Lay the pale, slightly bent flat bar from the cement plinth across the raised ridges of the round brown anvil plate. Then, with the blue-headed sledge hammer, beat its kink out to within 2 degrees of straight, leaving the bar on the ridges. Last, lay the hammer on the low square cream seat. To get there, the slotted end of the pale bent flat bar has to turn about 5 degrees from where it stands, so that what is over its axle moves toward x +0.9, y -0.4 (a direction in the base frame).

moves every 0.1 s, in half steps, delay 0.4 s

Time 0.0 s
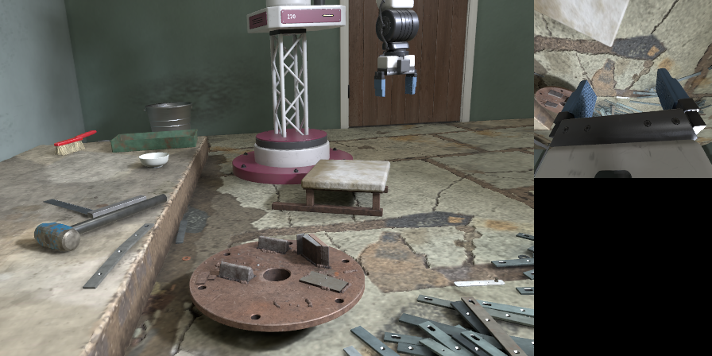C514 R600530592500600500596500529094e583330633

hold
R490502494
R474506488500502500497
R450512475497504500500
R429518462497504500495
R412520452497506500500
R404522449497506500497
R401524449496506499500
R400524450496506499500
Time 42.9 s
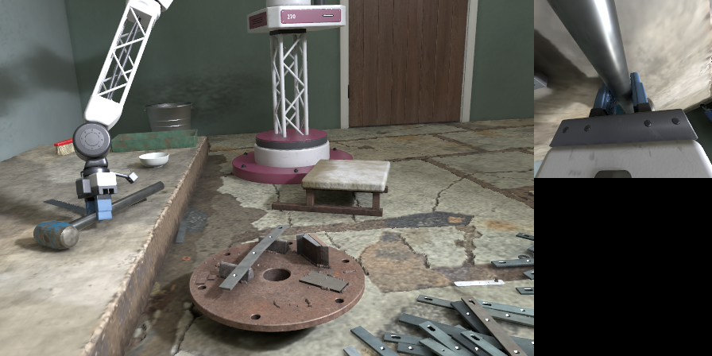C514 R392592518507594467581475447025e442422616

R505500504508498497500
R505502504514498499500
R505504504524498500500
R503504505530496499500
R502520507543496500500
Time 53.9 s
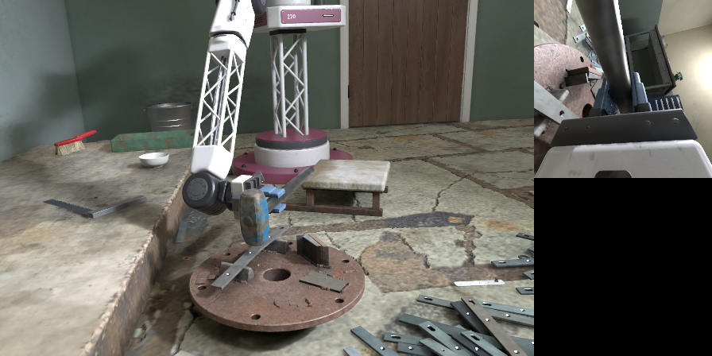C514 R506576491590499456499400501025e488451602

hold
hold
R474434475472500502500
R459400462458500503500
R495486493496500502500
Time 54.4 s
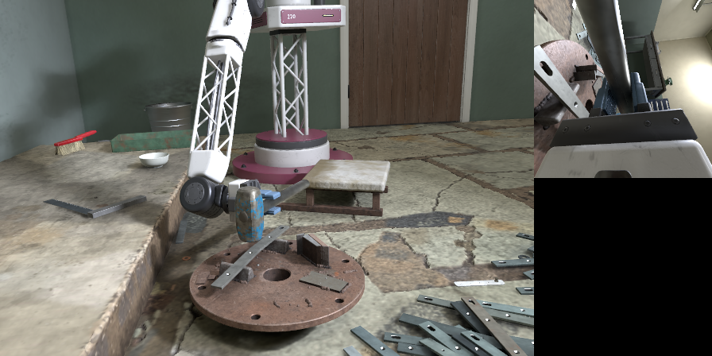C514 R504579496590498457502400509025e486453604

R558636558552500498500
R578684587568502495500
R528558529516502500500
R482454484491500498500
R464420469484500497500
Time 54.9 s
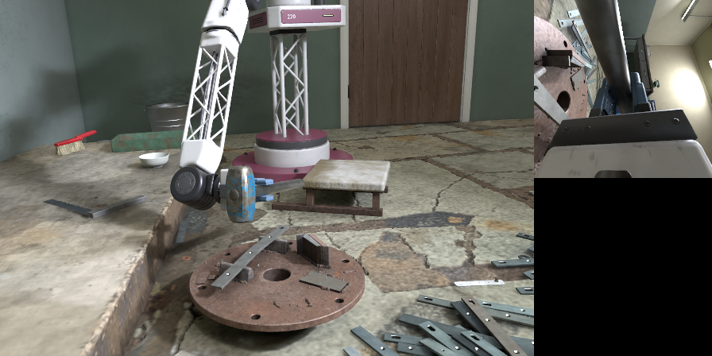C514 R500569491590494457504402522025e484449603

R471440472491498495500
R486464488497498497500
hold
R500486497496500502500
hold
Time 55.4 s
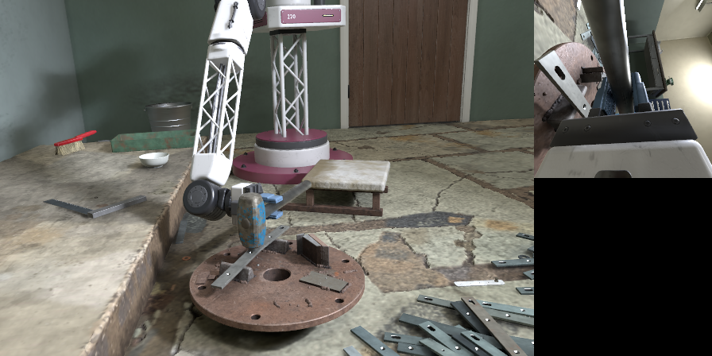C514 R505582497590499456503400509027e487454604

R500492497494500500500
R483452483477500502500e489480491
R463402463456500504500e481456486
R486458483482500503500e491480492
R541592535537500500500e520542507
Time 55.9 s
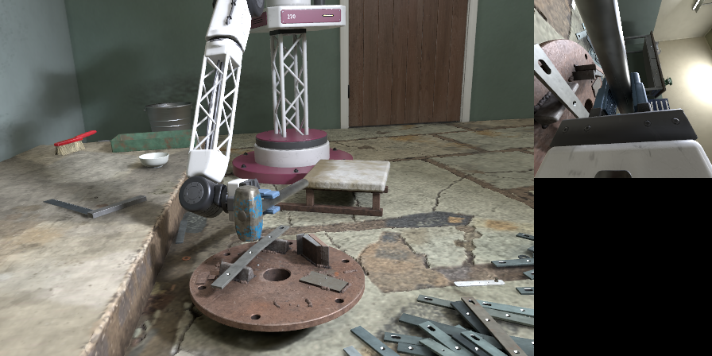C514 R503579495590497457502400509025e486453604

R581696586572502496500e541596523
R546608551534504500500e524552513
R494486492503500500500
hold
hold
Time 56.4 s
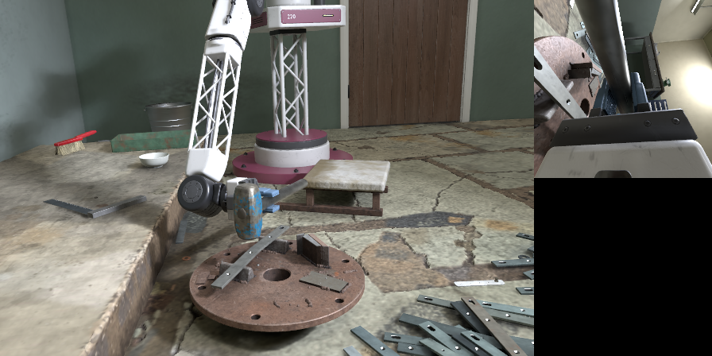C514 R506583497590500457501400503026e486452603

R500498503
hold
R498492499
R491470492492500501500
R481448486482502503500
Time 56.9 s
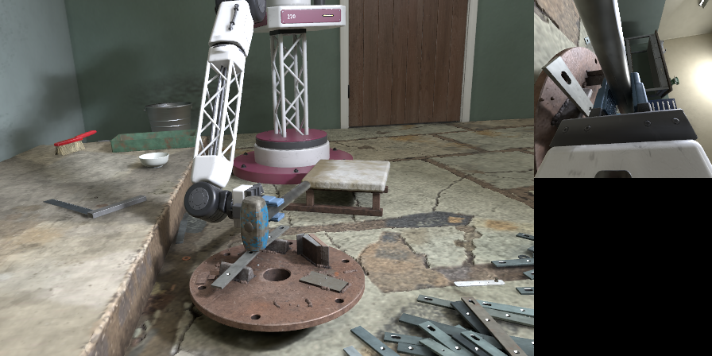C514 R506584497590500457501400504025e487456604

R482450484480502504500
hold
hold
R500492497
R500490494493500502500
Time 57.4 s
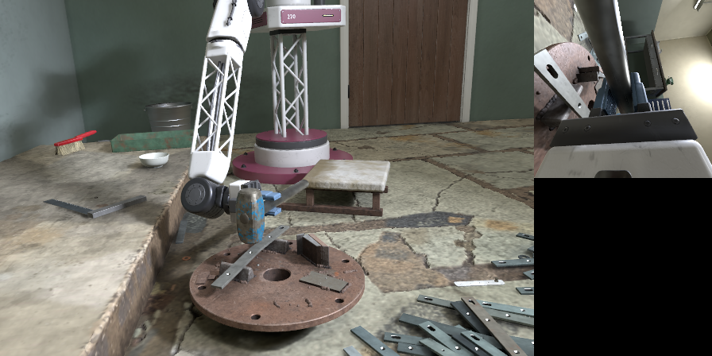C514 R504578496590497456502401510025e486453604

R501492498
R489462488483500501500
R465410467463500503500
R477444477476500503500
R529568528526500501500
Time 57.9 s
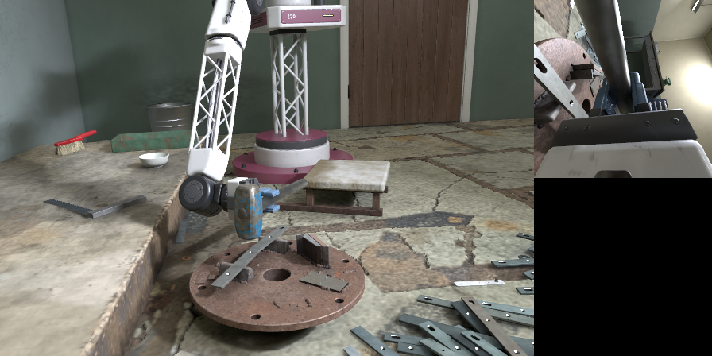C514 R503578495590497457502401511025e486451603

R578686581569500497500
R557636563547502498500
R503502505496502505500
R470432477479500500500
R464420469477498499500
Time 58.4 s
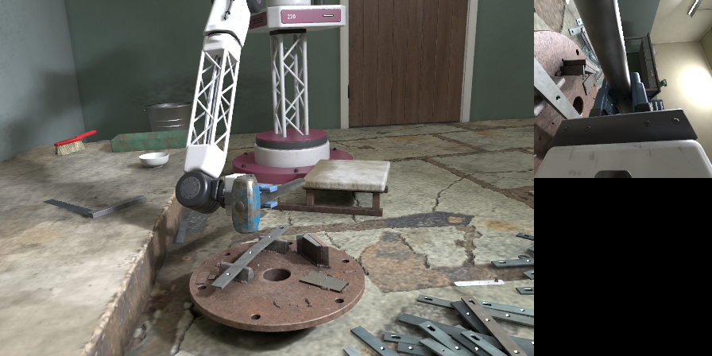C514 R502574493590496457503401514025e485450603

R479452484486498498500
R492472491
R500488497
hold
hold
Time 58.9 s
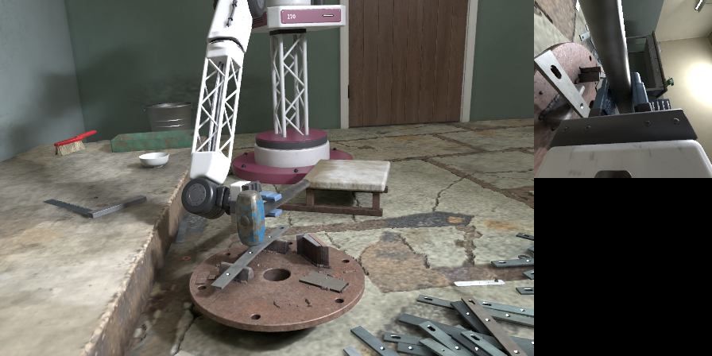C514 R504580496590498457503401510025e486453604

R474436475472500505500
R459402462459500504500
R494486492496500502500
R555632556551500499500
R577688585568502495500
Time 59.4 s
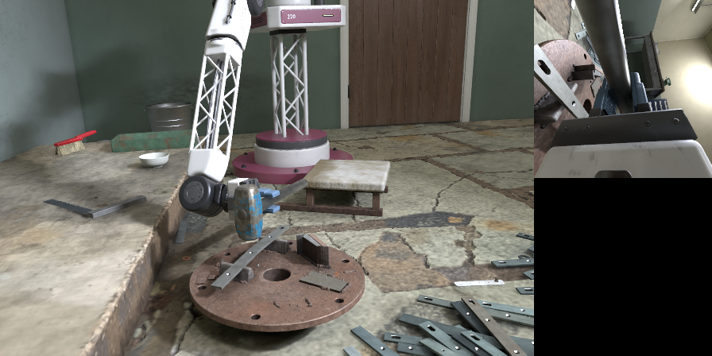C514 R503578496590497457502401512025e486452604

R528566532518504500500
R484460491490502499500
R465418470481500497500
R473430474484498497500
R488462487490498499500
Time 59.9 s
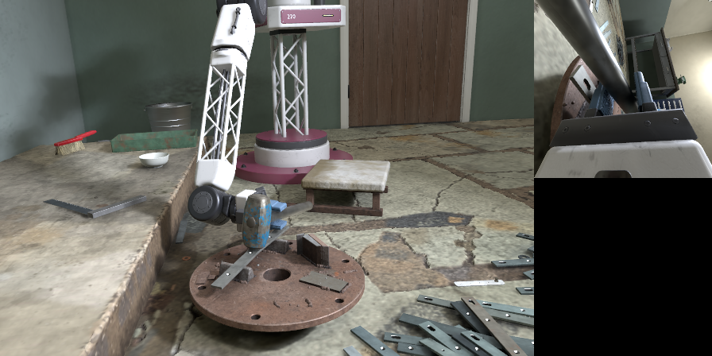C514 R508591500590504456504400499037e488458605

R494480492
hold
hold
R497482495493500502500
R477434475473500503500
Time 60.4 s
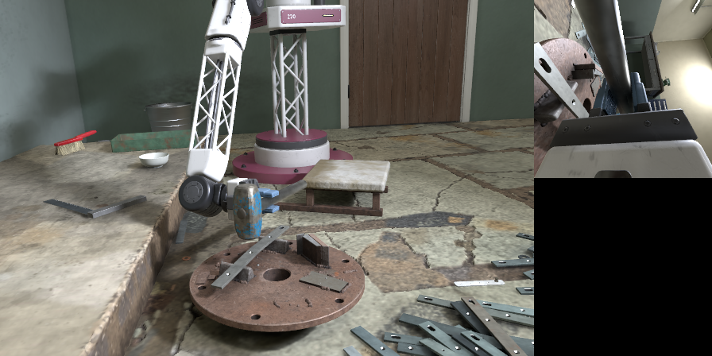C514 R503578496590497456503401511025e486452604

R463406463463500503500
R500496497502500501500
R558638558555500498500
R578684584566502497500
R526558531514504502500
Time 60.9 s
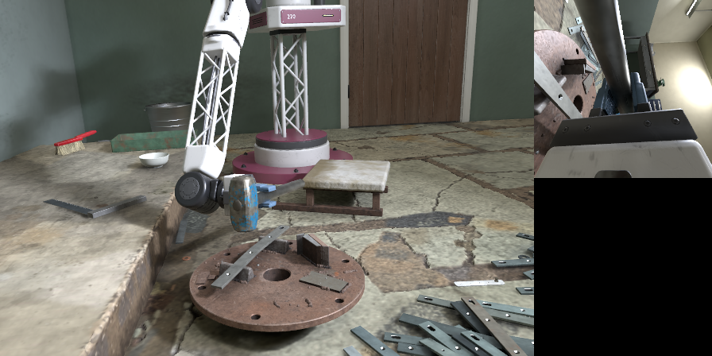C514 R500571493590494457503402520025e485450604

R482456487489500498500
R464420469481500497500
R474436475486498498500
R488466490
hold
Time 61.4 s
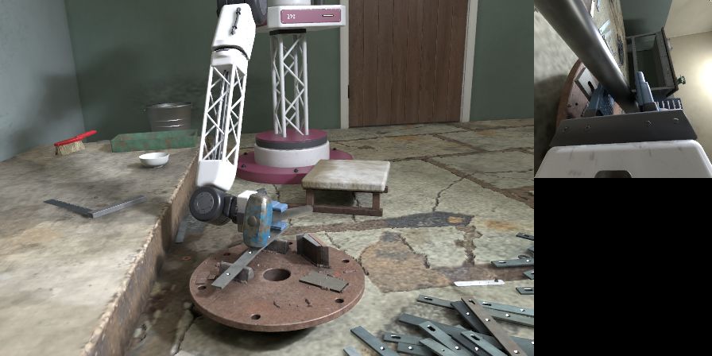C514 R507588500589503455504400502032e488458606

hold
hold
R476434476472500502500e486468488
R464402466458500503500e479456487
R500490497496500502500e498494496
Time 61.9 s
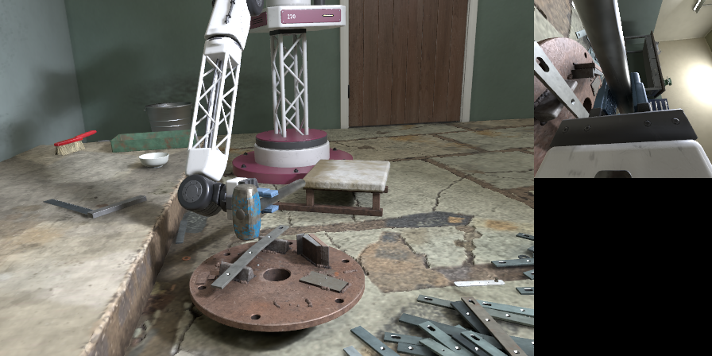C514 R503578496590498456503400510025e485452604

R562638559554500499500e531564511
R580684585568502495500e540590518
R526558531514504502500e513526503
R498488493507498498500
R508506509504498498500
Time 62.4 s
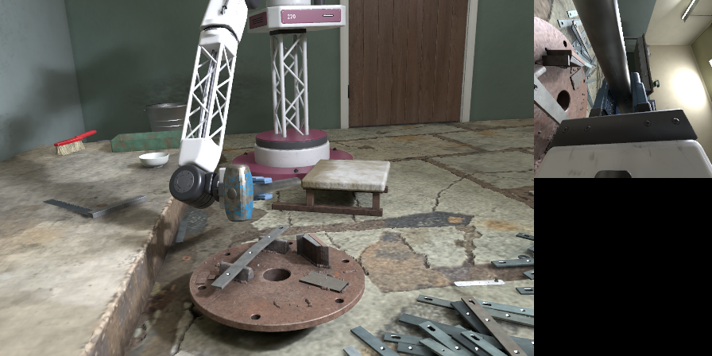C514 R502574494590497457503401513025e484447603

hold
hold
R500498500
R497490497497500500500
R485464490486502504500
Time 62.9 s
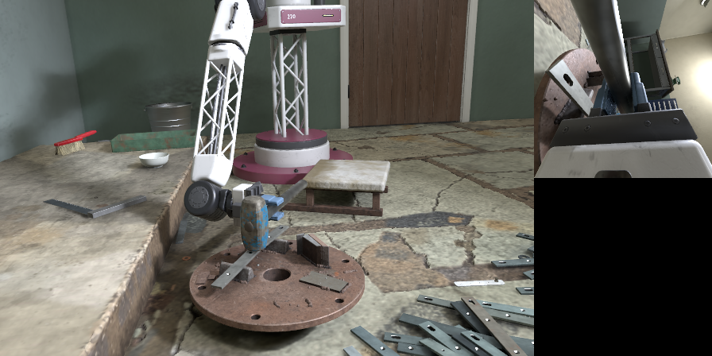C514 R506584498590500457501400502025e487455604

R479450484478502504500
R485458484
R497482495493498502500
hold
R500492497493502502500
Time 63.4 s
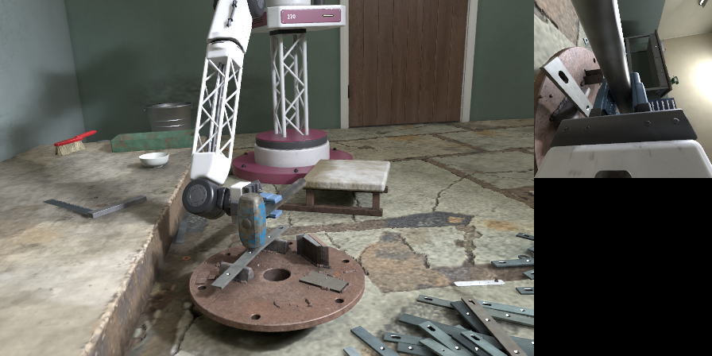C514 R504580497590499456502400507025e486453604

hold
R500492500
R498488499493500502500
R483448483476498503500
R465404467462496504500
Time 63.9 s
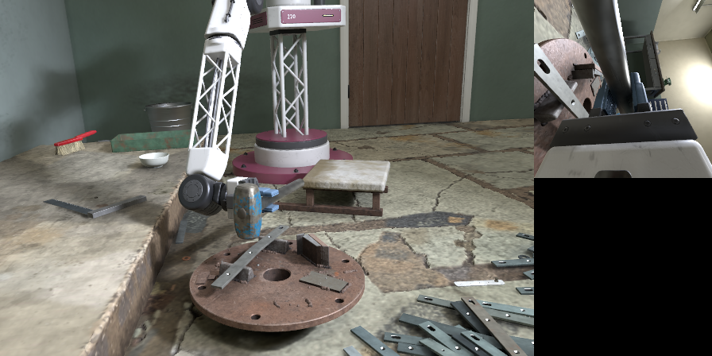C514 R503578496590498456503401510025e485451604

R494476492493498502500
R549614548545502500500
R583696588571504498500
R538586541526502501500
R487468491493498499500
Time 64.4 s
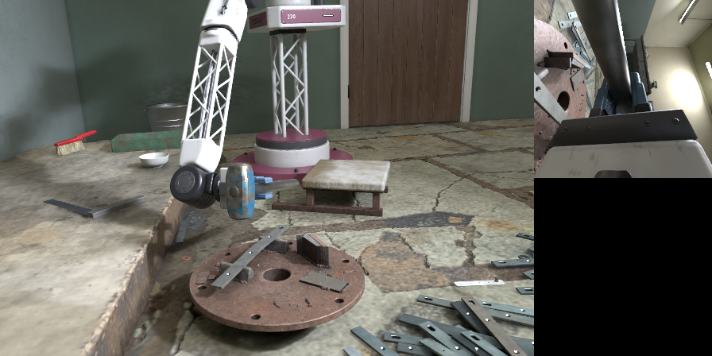C514 R499567492590493458504403525025e484447603

R464420471481498497500
R471434472487498497500
R486460488
R494480492496500499500
R498486496
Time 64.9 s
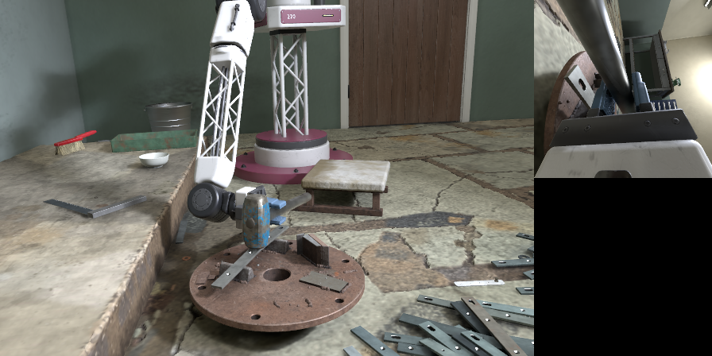C514 R506584499590502456505400506026e488455605

R500494503497500500500
hold
R488462487482500503500
R464408466458500503500
R474438475473500500500
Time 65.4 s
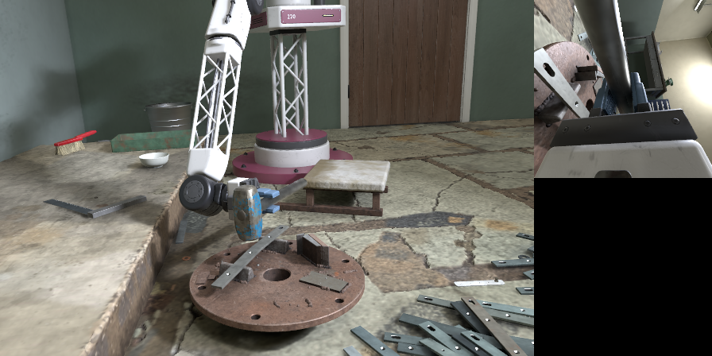C514 R503578497590499457502400508025e486451604

R526564522525500498500
R578686578569502497500
R558636561545504500500
R502502504493502505500
R467430474477500502500
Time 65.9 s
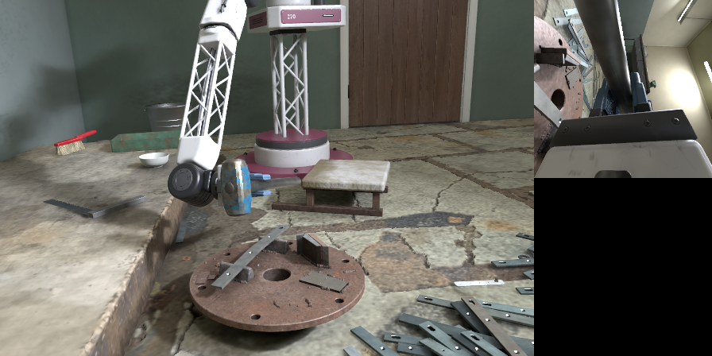C514 R500569492590494458503402521025e483446603

R464424469477498499500
R480450483487498497500
R492468491
hold
hold
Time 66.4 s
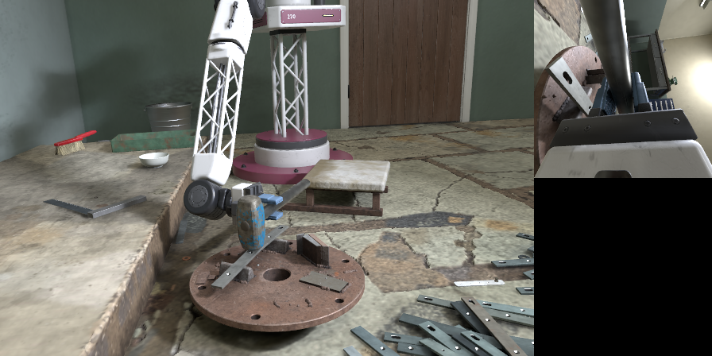C514 R505583498590501456504400506027e487454605

R500494500492500503500
hold
hold
R480438474475500502500
R468406461460500503500
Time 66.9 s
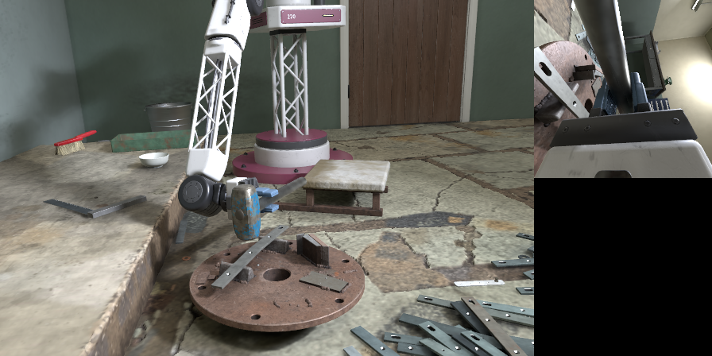C514 R503578497590497456501400509025e485452604

R501490490497500503500
R558632553551500499500
R581688584566502497500
R531568535519504503500
R482468490494502498500
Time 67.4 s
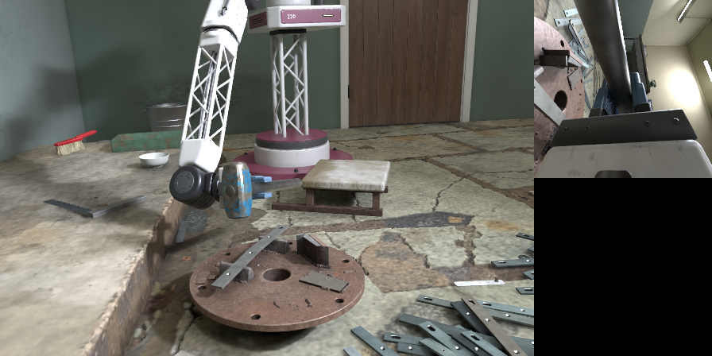C514 R499567491590492457503403526025e484448604

R462418470487500494500
R473430476487498497500
R486460488490500499500
hold
R501492498497500500500
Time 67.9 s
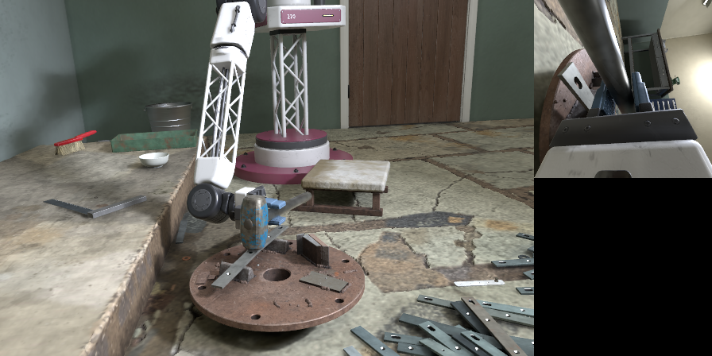C514 R506584498590500456503400506026e488456606

hold
R500490497
R483456486479500503500
R462404467458498506500
R480448483478498504500
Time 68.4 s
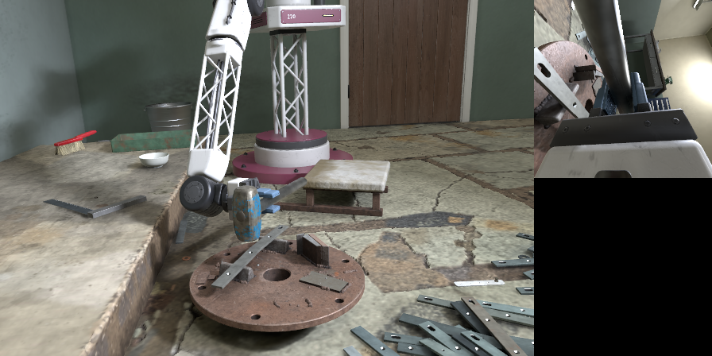C514 R504578496590497456501400508025e486452605

R532574530528500501500
R579690580568502498500
R555630556543502500500
R502502504497500503500
R469430481483500498500e481460486
